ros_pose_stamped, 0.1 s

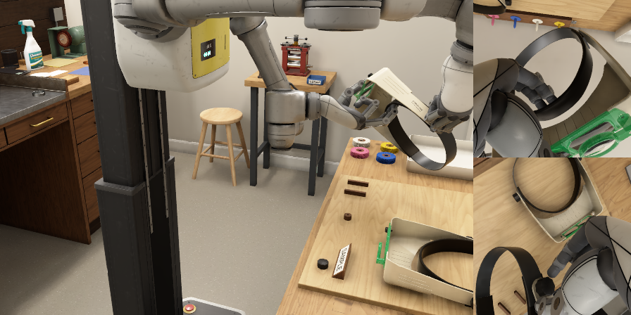R 626 1 1149, -37 66 -65, 11 -67 -74, 17, tips 15 27 134, 16 73 136, 7 48 76, -11 43 67. L 502 111 1152, 65 61 46, -73 34 59, 66, tips 12 -9 134, 26 -90 135, 7 -93 135, -11 -47 60. Base. Camera 571 -1009 1466, -33 85 -40, 93 36 0
right_pose: {position: {x: 0.6260, y: 0.0010, z: 1.1487}, orientation: {x: -0.900, y: -0.125, z: 0.154, w: 0.388}}
right_gripper: {position: 0.0174}
right_thumb: {thumb_x: 0.0146, thumb_y: 0.0268, thumb_z: 0.1344}
right_index: {index_x: 0.0160, index_y: 0.0732, index_z: 0.1359}
right_middle: {middle_x: 0.0072, middle_y: 0.0477, middle_z: 0.0755}
right_ring: {ring_x: -0.0107, ring_y: 0.0432, ring_z: 0.0674}
left_pose: {position: {x: 0.5022, y: 0.1110, z: 1.1519}, orientation: {x: -0.006, y: 0.521, z: 0.574, w: 0.632}}
left_gripper: {position: 0.0662}
left_thumb: {thumb_x: 0.0118, thumb_y: -0.0090, thumb_z: 0.1340}
left_index: {index_x: 0.0261, index_y: -0.0900, index_z: 0.1353}
left_middle: {middle_x: 0.0069, middle_y: -0.0928, middle_z: 0.1355}
left_ring: {ring_x: -0.0107, ring_y: -0.0470, ring_z: 0.0603}
base: {forward: 0.0000, left: 0.0000, turn_left: 0.000}

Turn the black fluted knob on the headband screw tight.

right_pose: {position: {x: 0.6265, y: 0.0002, z: 1.1483}, orientation: {x: -0.853, y: -0.364, z: 0.039, w: 0.373}}
right_gripper: {position: 0.0166}
right_thumb: {thumb_x: 0.0151, thumb_y: 0.0276, thumb_z: 0.1344}
right_index: {index_x: 0.0156, index_y: 0.0740, index_z: 0.1359}
right_middle: {middle_x: 0.0072, middle_y: 0.0468, middle_z: 0.0785}
right_ring: {ring_x: -0.0107, ring_y: 0.0433, ring_z: 0.0701}
left_pose: {position: {x: 0.5030, y: 0.1105, z: 1.1520}, orientation: {x: -0.006, y: 0.521, z: 0.574, w: 0.632}}
left_gripper: {position: 0.0515}
left_thumb: {thumb_x: 0.0168, thumb_y: -0.0560, thumb_z: 0.1230}
left_index: {index_x: 0.0234, index_y: -0.0650, index_z: 0.1313}
left_middle: {middle_x: 0.0060, middle_y: -0.0688, middle_z: 0.1301}
base: {forward: 0.0000, left: -0.0001, turn_left: 0.000}
